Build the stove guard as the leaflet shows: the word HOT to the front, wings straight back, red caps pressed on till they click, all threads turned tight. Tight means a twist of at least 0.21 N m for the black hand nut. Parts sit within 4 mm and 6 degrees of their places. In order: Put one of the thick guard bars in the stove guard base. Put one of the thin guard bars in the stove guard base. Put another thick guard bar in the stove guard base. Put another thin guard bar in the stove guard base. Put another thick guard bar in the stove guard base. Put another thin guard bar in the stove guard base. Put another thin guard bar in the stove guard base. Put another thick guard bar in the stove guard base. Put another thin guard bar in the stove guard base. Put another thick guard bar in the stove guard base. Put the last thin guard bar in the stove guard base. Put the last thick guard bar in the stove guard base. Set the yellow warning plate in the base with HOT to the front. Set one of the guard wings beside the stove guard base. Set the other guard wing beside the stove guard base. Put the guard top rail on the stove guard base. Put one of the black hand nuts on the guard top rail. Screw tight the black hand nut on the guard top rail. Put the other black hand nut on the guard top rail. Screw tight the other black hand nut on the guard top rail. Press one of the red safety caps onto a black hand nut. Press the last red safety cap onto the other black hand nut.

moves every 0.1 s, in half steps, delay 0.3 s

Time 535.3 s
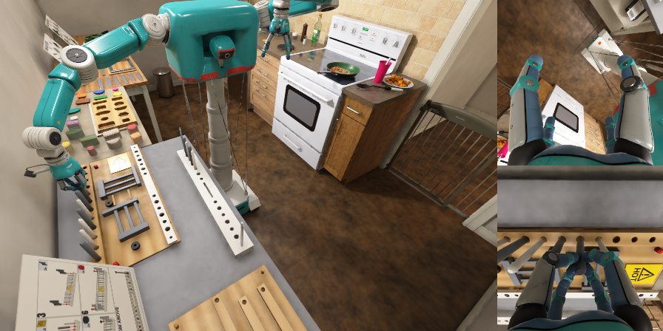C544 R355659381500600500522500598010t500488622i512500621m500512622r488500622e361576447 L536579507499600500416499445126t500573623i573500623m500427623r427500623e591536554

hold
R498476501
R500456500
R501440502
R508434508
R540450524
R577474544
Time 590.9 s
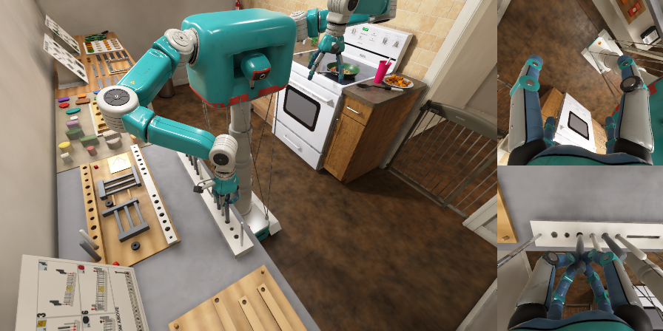C544 R490653364500600500521500598010t500488622i512500621m500512621r488500621e423579379 L574579453499600500418499443126t500573623i573500623m500427623r427500623e628536500

R499516503
R498504501
hold
Ri483501490r516501491
Rt500510495i487501493m500486492r512501493
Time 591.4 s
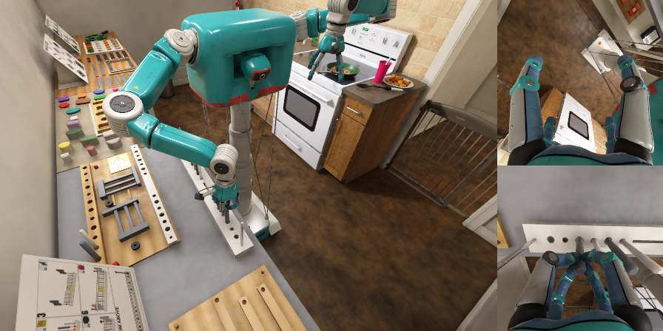C544 R490660364499600500521500598010t500488622i512500621m500512621r488500621e424583380 L574579453499600500418499443126t500573623i573500623m500427623r427500623e628536500

Rt500503498i495500498m500495498r504500498
R499498503t500499500i501500500m500501500r499500500
Rt500498500i502500500m500502500r498500500
Rt500497500i503500500m500503500r497500500
Rt500496500i504500500m500504500r496500500
Rt500492501i508500501m500508501r492500501
Rm500508501
Ri506500501
Rt500498500r497500501
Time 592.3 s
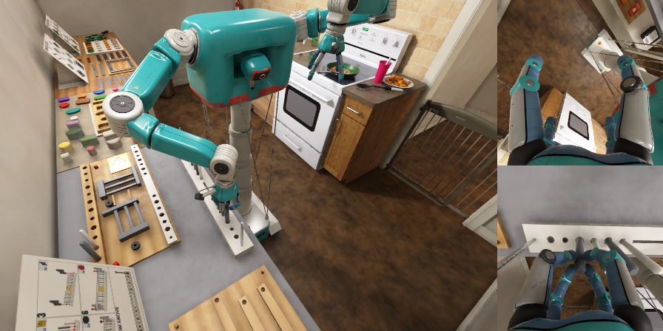C544 R490660364499600500521500598019t500483622i516500622m500516622r484500621e424583380 L574579453499600500418499443126t500573623i573500623m500427623r427500623e628536500

Rm500502500
Rt500499500
R500492500i501500500
R498476501r499500500
R496454502
R481438497
R460434493
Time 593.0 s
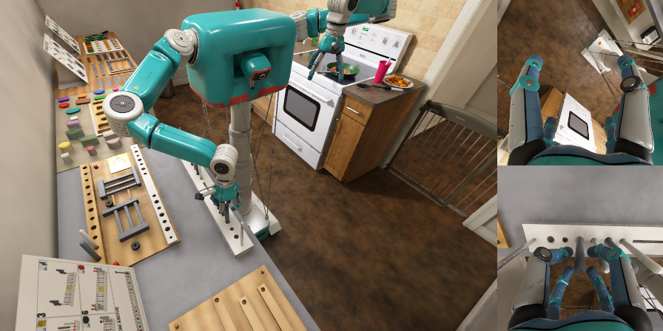C544 R490660363499600500521500598033t500477623i523500623m500523623r477500623e424582380 L574579453499600500418499443126t500573623i573500623m500427623r427500623e628536500

R421456483
R387484473
R370496470
R370496470
R370496470
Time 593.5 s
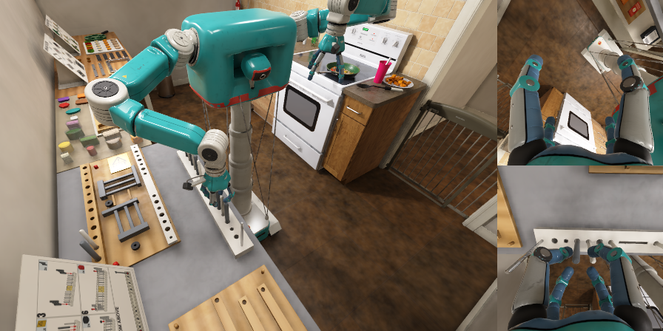C544 R480647361499600500521500598034t500477623i524500623m500524623r476500623e414573381 L575579453499600500418499443126t500573623i573500623m500427623r427500623e628536500

R370498470
R368498470
R371498471
R372496469
R370496470500500500500
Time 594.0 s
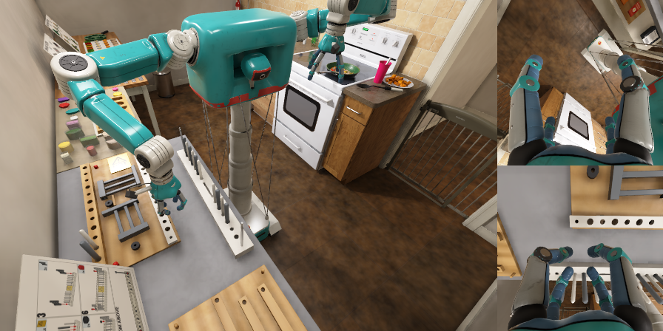C544 R445646352499600500521500598034t500477623i524500623m500524623r476500623e394562393 L575579453499600500418499443126t500573623i573500623m500427623r427500623e628536500

R370496470
R373498471
R377502469499500498500
R391508472
R424518478
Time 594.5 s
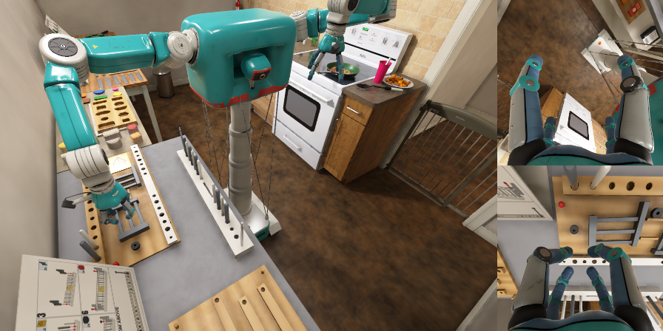C544 R413646344500600500521500598034t500477623i524500623m500524623r476500623e386555401 L574579453499600500418499443126t500573623i573500623m500427623r427500623e628536500

R456524484501500502500
R481516491
hold
hold
hold
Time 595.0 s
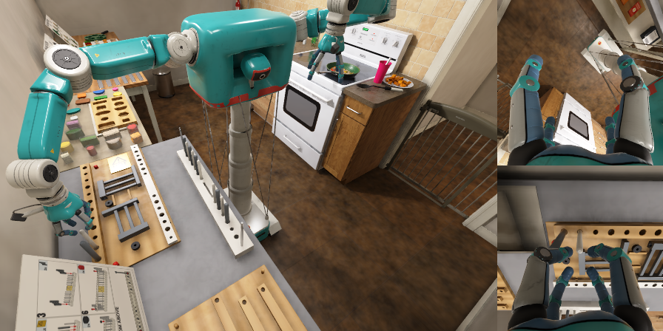C544 R385650336501600500522500598034t500477623i524500623m500524623r476500623e387562399 L574579453499600500418499443126t500573623i573500623m500427623r427500623e628536501

hold
hold
hold
R500512500t500508500i492500500m500492500r508500500
R499528498t500512500i488500500m500489500r512500500
R498534501t500512500i488500500m500489500r512500500e511522489
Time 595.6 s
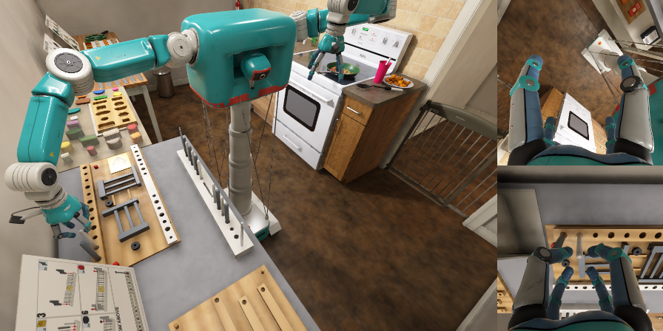C544 R384651335500600500522500598034t500477623i524500623m500524623r476500623e387563399 L574579453499600500418499443126t500573623i573500623m500427623r427500623e628536501

R498530501t500502499i496500499m500496499r504500499
R500516500t500507497i489500495m500489495r511500495
Rt500501499i498500499m500499499r502500499
Rt500506498i491500497m500492497r508500497
Rt500511495i485500492m500486493r515500492
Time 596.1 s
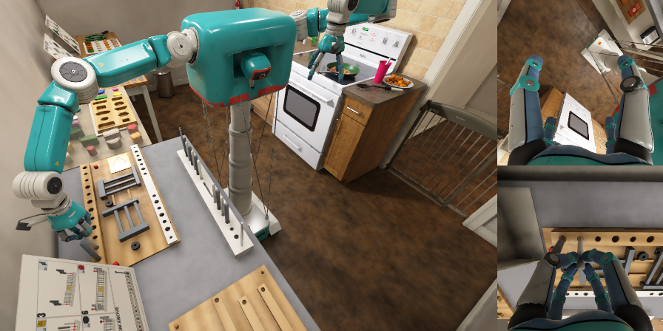C544 R384658335500600500522500598012t500487623i513500623m500513623r487500623e389568397 L574579453499600500418499443126t500573623i573500623m500427623r427500623e628536500

Rt500514492i480500488m500481489r520500488
hold
Ri482500488m500483489
Rt500512493r518500489
Rm500483490
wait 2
R501478502
R501454502
R502436504
R513434510
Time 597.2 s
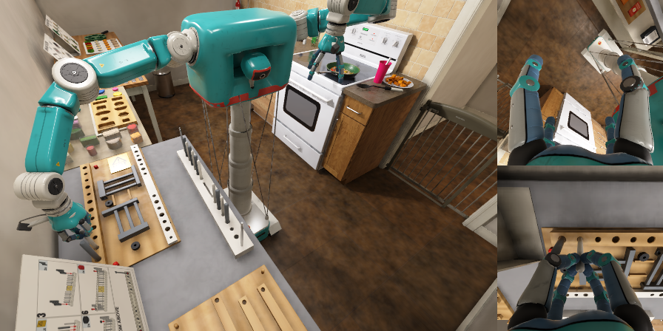C544 R384659335500600500522500598006t500490622i510500622m500510622r490500622e389568397 L574579453499600500418499443126t500573623i573500623m500427623r427500623e628536500

R550454527
R588482544
R611498538
R623502525
R628504516
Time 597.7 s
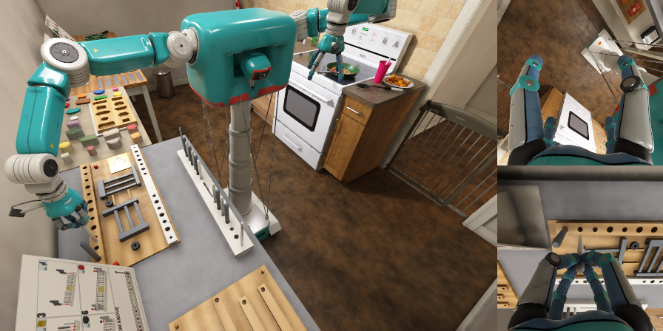C544 R389645337500600500522500598006t500490622i510500622m500510622r490500622e386556401 L574579453500600500418500443126t500573623i573500623m500427623r427500623e628536500

R626504512
R628504510
R628504510
R629504509
R628504510
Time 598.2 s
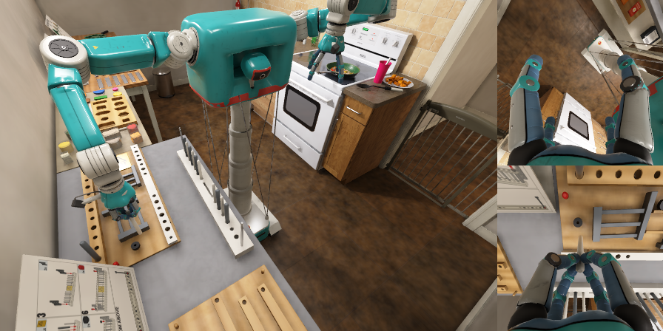C544 R423646345500600500522500598006t500490622i510500622m500510622r490500622e389557398 L574579453500600500418500443126t500573623i573500623m500427623r427500623e628536500

R628504511499500498500e568534454
R626504512e577534455
R626502512e578542463 L499496503
R619504515e584540467
R607506523498500501500
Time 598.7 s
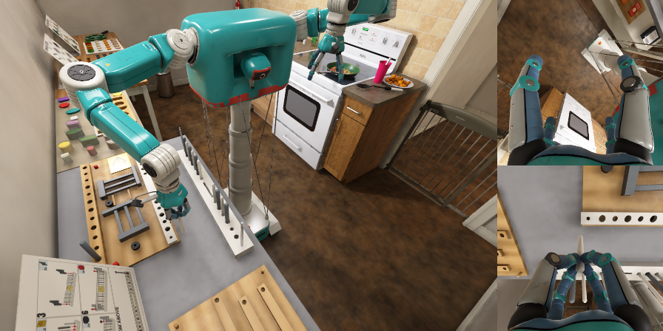C544 R458648348500600500522500598006t500490622i510500622m500510622r490500622e403568387 L574579453500600500418500443126t500573623i573500623m500427623r427500623e628536500

R591508531
R565506531
R543504525
R520502516
hold
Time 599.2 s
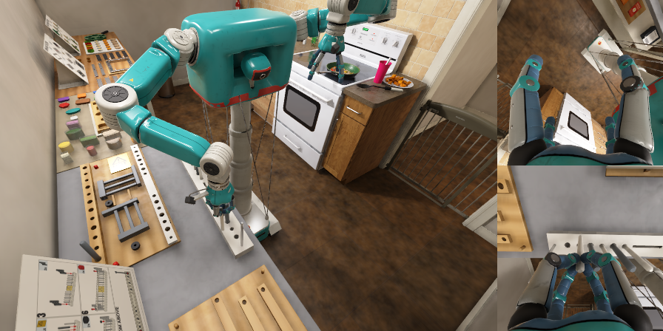C544 R489650353500600500522500598006t500490622i510500622m500510622r490500622e424577379 L575579453499600500418499443126t500573623i573500623m500427623r427500623e628536501

hold
hold
hold
hold
hold
R497508499
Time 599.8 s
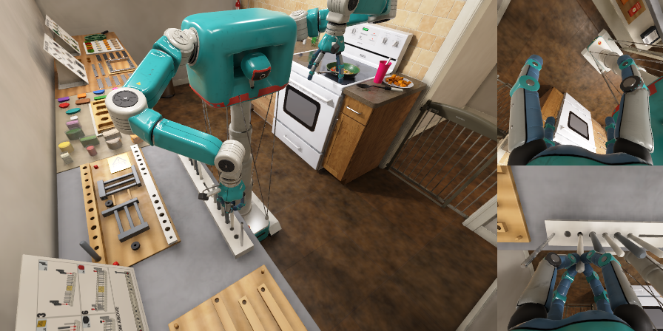C544 R495651356500600500522500598006t500490622i510500622m500510622r490500622e428579378 L574579453499600500418499443126t500573623i573500623m500427623r427500623e628536500

R495518498
R496524500499500498500
R498524501i483501489m500484490r517501489
R501528502
R501528502
R499516503
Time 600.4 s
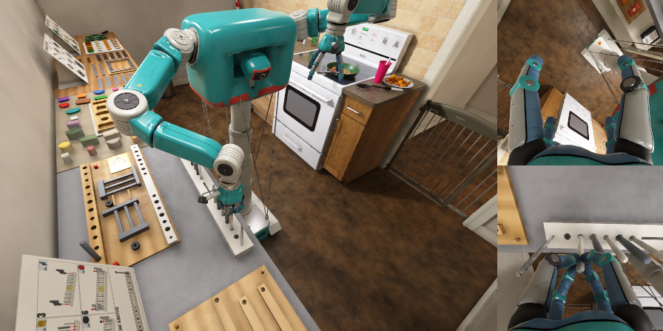C544 R494655356501600500522500598006t500490622i510500622m500510622r490500622e428581378 L574579453499600500418499443126t500573623i573500623m500427623r427500623e628536500

hold
hold
Ri482501489m500483490r518501489
Rt500509495i486501492m500487493r514501492
Rt500503499i495500498m500495498r505500498
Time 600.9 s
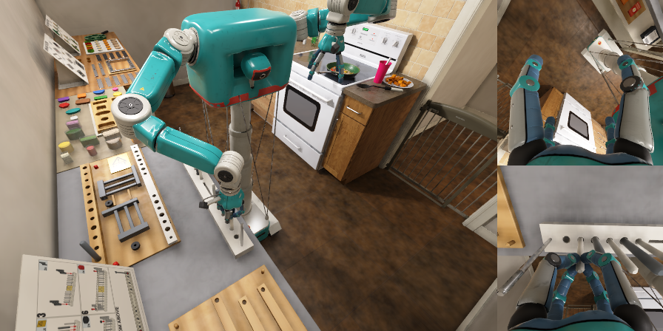C544 R494660356501600499522500598006t500490622i510500622m500510621r490500622e429583379 L574579453499600500418499443126t500573623i573500623m500427623r427500623e628536500

Rt500499500i501500500m500501500r499500500
Rt500498500i502500500m500502500r498500500
Rt500497500i503500500m500503500r497500500
Rt500496500i504500500m500504500r496500500
Rt500489500i510500500m500511500r490500500
Ri510500501m500509501r490500501
Rm500507501
hold
